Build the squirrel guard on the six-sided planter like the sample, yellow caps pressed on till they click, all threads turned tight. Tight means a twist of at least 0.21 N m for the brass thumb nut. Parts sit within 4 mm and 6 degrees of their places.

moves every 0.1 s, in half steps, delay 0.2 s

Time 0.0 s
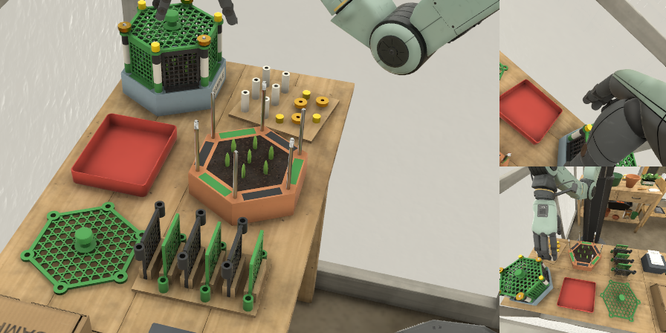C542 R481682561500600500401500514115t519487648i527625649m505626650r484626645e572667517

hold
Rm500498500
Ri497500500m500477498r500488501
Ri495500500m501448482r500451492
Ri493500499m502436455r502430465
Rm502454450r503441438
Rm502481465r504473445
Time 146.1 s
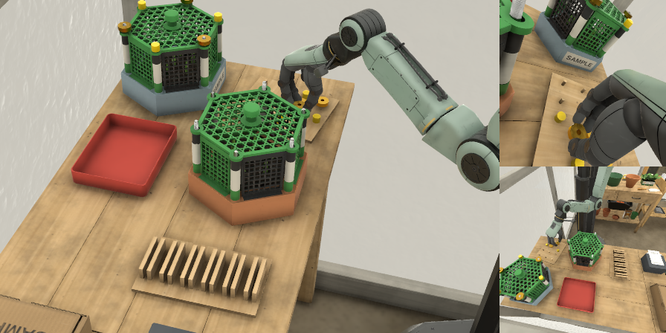C542 R536741574500600500432500574020t520535648i530576650m508573650r486551568e613709491

R500460500e500460500
R500460500e500460500
R500458500e500460500
R500460500e500460500
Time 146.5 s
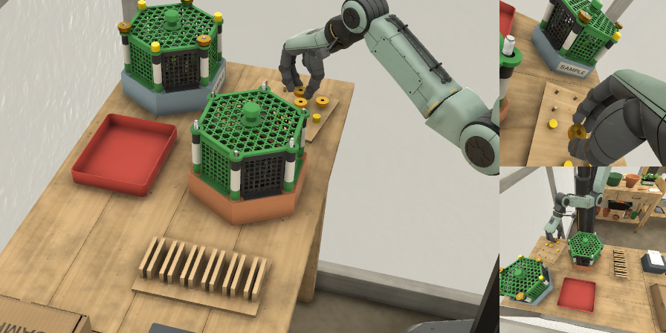C542 R536732574500600500432500574020t520535648i530576650m508573650r486551567e613700491

R500460500e500460500
R500460498e500460500
R500460498e500460500
R500460500e500460500
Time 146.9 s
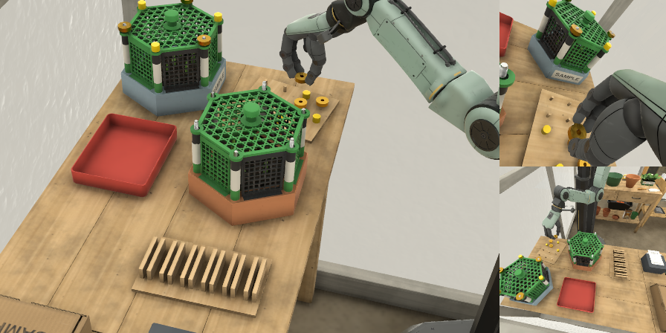C542 R536723574500600500432500574020t520535648i530576650m508573650r486551567e613691491

R500462500e500460500
R500462500e500460500
R502460500e500460500
R502458500e500460500
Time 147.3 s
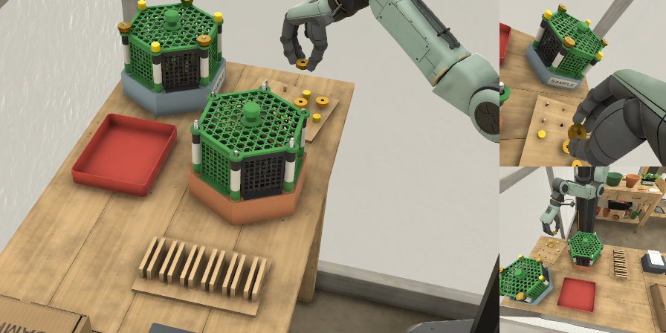C542 R536714574500600500432500574020t520535648i530576650m508573650r486551567e613682491

R500462500e500460500
R500472500e502460498
R500482500e502472498
hold
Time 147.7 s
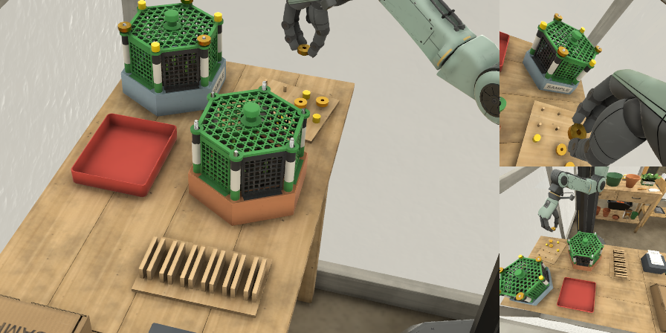C542 R536705574500600500432500574020t520535648i530576650m508573650r486551567e613673491

hold
hold
hold
R495474495500490500500
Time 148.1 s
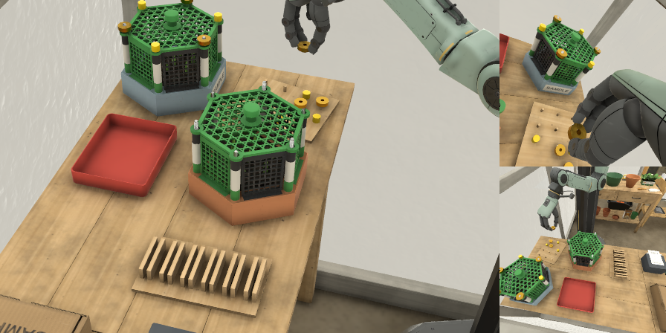C542 R536704574500600500432500574020t520535648i530576650m508573650r486551567e613669491

R485450484500476500500
R463446462500462500500
R439454437500452500500
R424470421500448500500
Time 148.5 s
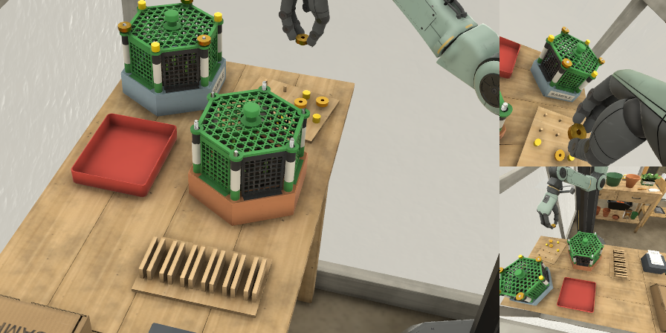C542 R533697571500600500424500565020t520535648i530576650m508573650r486551567e612669492

R419488416500446500500
R419496416498446500500
R419496416498446500500
R419496416498446500500
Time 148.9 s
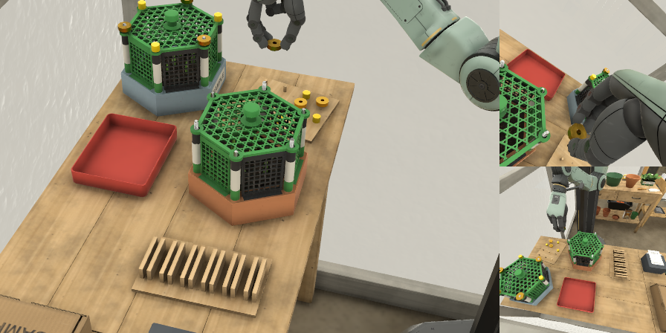C542 R517692554500600501404500529020t520535648i530576650m508573650r486551567e606667494

R419498414498446500500
R419498414498446500500
R419502416498448502500
R424520419498448502500
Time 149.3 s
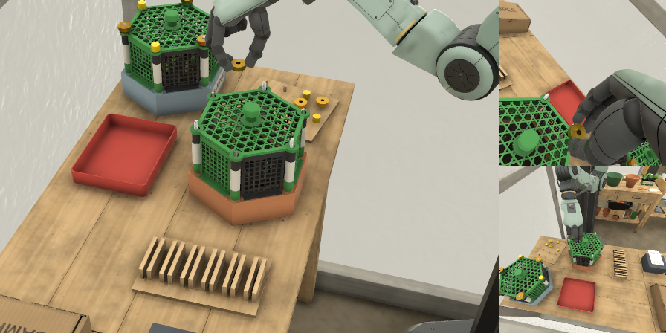C542 R499692535501600501401501488020t520535648i530576650m508573650r486551567e595663496

R434542430498450500500
R458554456500460500500
R481552481500474502500
R495532495498488502500
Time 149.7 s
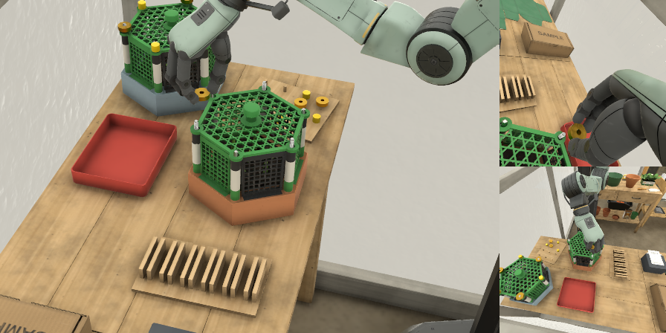C542 R484698519501600500413501452020t520535648i530576650m508573650r486551567e582657497

R502510500
hold
hold
R498510500498500500500
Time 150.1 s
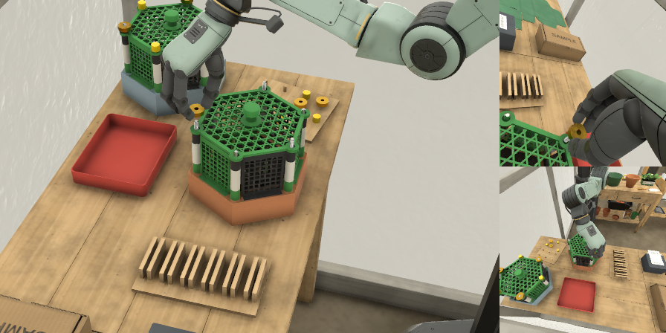C542 R482704518500600500417500444020t520535648i530576650m508573650r486551567e579655498

R496522501t500512497i500495499r500501500
R498522502498500500500
R500516502
R500508500
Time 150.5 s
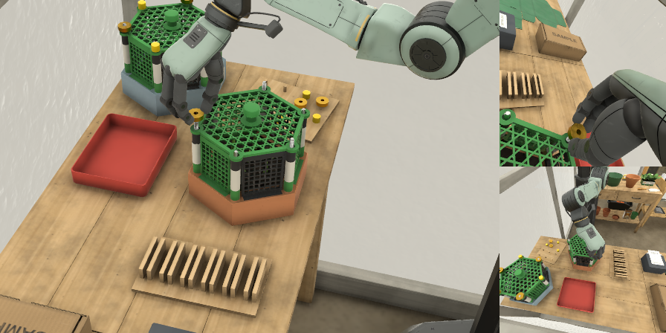C542 R482707518500600499417500444020t520535648i531576650m508573650r486552567e579655498

hold
hold
R500500500
hold
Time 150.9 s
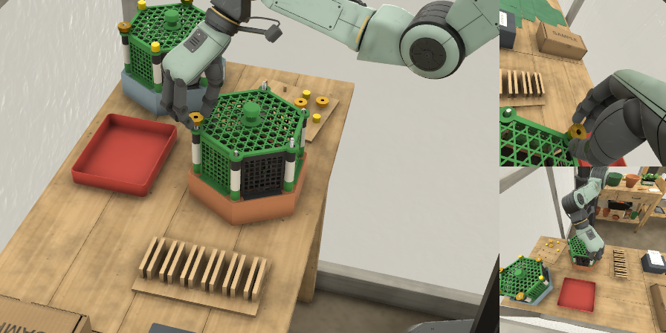C542 R482709518500600499417499444020t519535648i531576650m508573650r486552567e579655498

R500506500
R500510500
R500510500
R502506500500502498500
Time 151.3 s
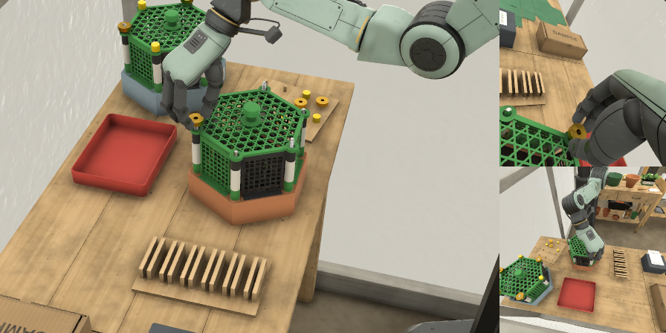C542 R482710518500600499417499444020t519535648i531576650m508573650r486552567e579655498

R502502500500514500500
R500500500500530500500
R500500500500548500500
R502500500500560500500t502512497m499494497
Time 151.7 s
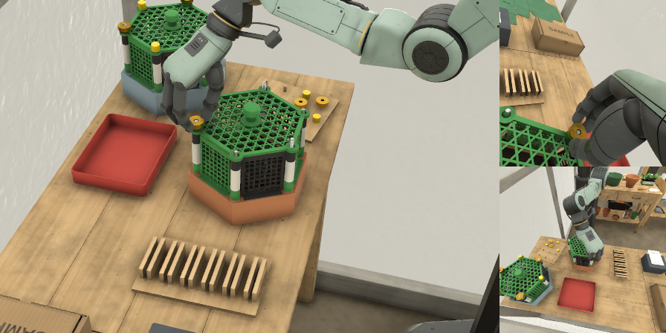C542 R482711518500600498413499451020t519535648i531576650m508573650r486552567e580656497

R502500500500564500500
R500500500500562500500
R502500500502560500500
R502500500502558500500
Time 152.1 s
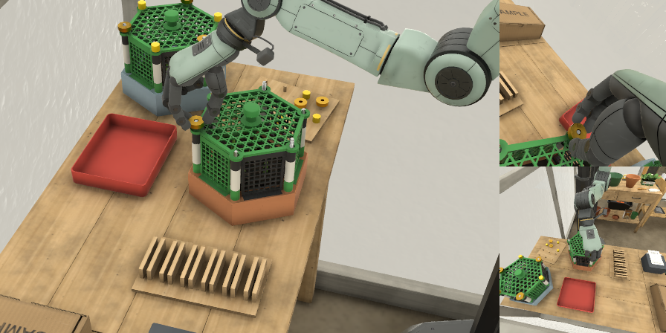C542 R482711518500600498400500494020t519535648i531576650m508573650r486552567e589662490

R502500500502556500500
R502500500500556500500
R502500500500556500500
R502500500502558500500t503512497i498494498
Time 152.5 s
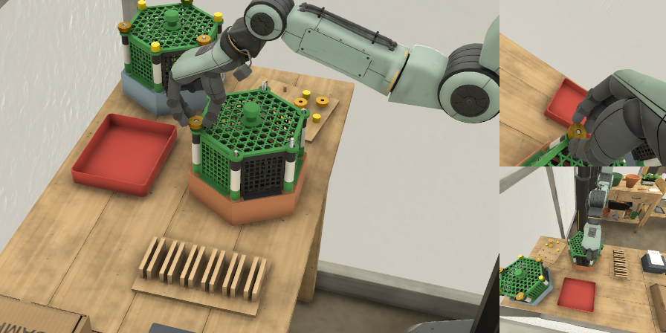C542 R483711518499600499407500538020t519535648i532576650m508573649r486552567e593665484

R500500500502560500500
R500500500500562500500
R502500500500564500500
R502500500500568500500
